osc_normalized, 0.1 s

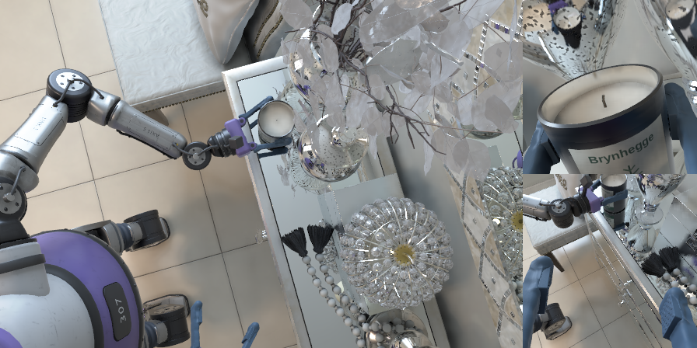R 398 -55 303, 34 67 -66, 76 -61 -23, 100. L 612 320 80, 99 14 -1, 14 -99 0, 93. Camera 516 115 1175, 2 8 -100, 96 -27 0

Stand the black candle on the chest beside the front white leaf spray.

[0.000, 0.000, 0.000, 0.000, 0.000, 0.000, -1.00, 0.003, 0.000, -0.011, 0.000, 0.000, 0.000, -1.00]
